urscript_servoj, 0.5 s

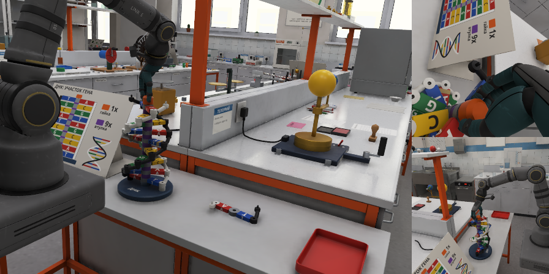R joints 5 10 1 101 26 58 -74, 467 38 299, -9 -17 -98, 52 83 -19, 25, tips 14 20 104, 18 57 105, 3 58 105. Torso joints 574. Base. Camera -341 -646 487, 83 49 -27, 52 -85 7
servoj([0.0820, 0.1781, 0.0169, 1.7692, 0.4612, 1.0081, -1.2913])
rq_move(177)
set_thumb([0.014, 0.020, 0.104])
set_index([0.018, 0.057, 0.105])
set_middle([0.003, 0.058, 0.105])
set_torso([0.574])
set_base([0.000, 0.000, 0.0000])

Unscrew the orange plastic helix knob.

servoj([0.1363, 0.5043, 0.1620, 1.3232, 0.2775, 1.6223, -2.2937])
rq_move(224)
set_thumb([0.013, 0.027, 0.103])
set_index([0.018, 0.051, 0.104])
set_middle([0.003, 0.056, 0.105])
